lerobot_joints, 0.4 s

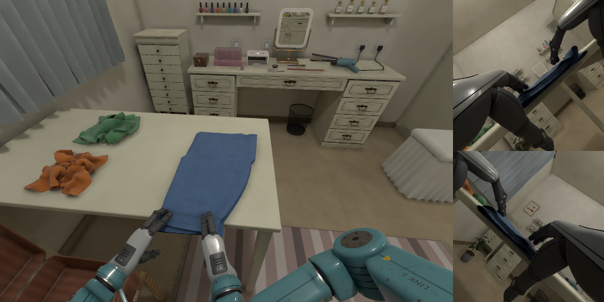R joints 55 13 -114 104 -45 -97 106, 428 21 768, 72 12 -68, 67 11 73, 96, tips 15 -12 123, 21 106 124, 4 106 125. L joints -8 32 -20 113 -18 1 40, 452 155 767, 64 -36 -68, -60 33 -73, 96, tips 15 12 123, 21 -106 124, 4 -107 125. Torso joints 243. Base. Head -5 41. Camera 179 -7 1305, 75 -7 -65, -9 -100 0
{"right_j1.pos": 55.1, "right_j2.pos": 13.2, "right_j3.pos": -114.1, "right_j4.pos": 104.0, "right_j5.pos": -45.3, "right_j6.pos": -97.1, "right_j7.pos": 105.6, "right_grip.pos": 100, "right_thumb_x.pos": 14.8, "right_thumb_y.pos": -11.9, "right_thumb_z.pos": 122.9, "right_index_x.pos": 20.8, "right_index_y.pos": 105.5, "right_index_z.pos": 123.9, "right_middle_x.pos": 4.2, "right_middle_y.pos": 106.3, "right_middle_z.pos": 124.9, "left_j1.pos": -8.2, "left_j2.pos": 32.0, "left_j3.pos": -19.7, "left_j4.pos": 112.8, "left_j5.pos": -17.9, "left_j6.pos": 1.3, "left_j7.pos": 39.6, "left_grip.pos": 100, "left_thumb_x.pos": 15.4, "left_thumb_y.pos": 12.1, "left_thumb_z.pos": 122.9, "left_index_x.pos": 21.3, "left_index_y.pos": -105.6, "left_index_z.pos": 124.3, "left_middle_x.pos": 4.3, "left_middle_y.pos": -106.5, "left_middle_z.pos": 125.4, "t1.pos": 242.9, "forward.pos": 0.0, "left.pos": 0.0, "turn_left.pos": 0.0, "pan.pos": -5.1, "tilt.pos": 40.9}

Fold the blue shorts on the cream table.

{"right_j1.pos": 55.4, "right_j2.pos": 13.0, "right_j3.pos": -113.9, "right_j4.pos": 103.5, "right_j5.pos": -45.9, "right_j6.pos": -96.9, "right_j7.pos": 105.9, "right_grip.pos": 89, "right_thumb_x.pos": 15.0, "right_thumb_y.pos": 2.3, "right_thumb_z.pos": 126.8, "right_index_x.pos": 20.7, "right_index_y.pos": 93.6, "right_index_z.pos": 126.7, "right_middle_x.pos": 4.3, "right_middle_y.pos": 101.0, "right_middle_z.pos": 125.9, "left_j1.pos": -7.9, "left_j2.pos": 31.0, "left_j3.pos": -19.5, "left_j4.pos": 113.2, "left_j5.pos": -18.2, "left_j6.pos": 0.9, "left_j7.pos": 39.1, "left_grip.pos": 93, "left_thumb_x.pos": 15.2, "left_thumb_y.pos": -0.4, "left_thumb_z.pos": 125.5, "left_index_x.pos": 21.3, "left_index_y.pos": -100.1, "left_index_z.pos": 125.8, "left_middle_x.pos": 4.3, "left_middle_y.pos": -103.4, "left_middle_z.pos": 125.3, "t1.pos": 242.9, "forward.pos": 0.0, "left.pos": -0.1, "turn_left.pos": 0.0, "pan.pos": -5.1, "tilt.pos": 40.9}
